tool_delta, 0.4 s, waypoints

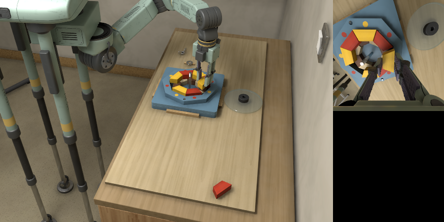R 139 796 1123, 0 100 0, 81 0 -59, 29. Base. Camera 1771, 0 65 76, 100 0 0

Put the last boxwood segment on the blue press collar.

R500500504500500500490 B500500500
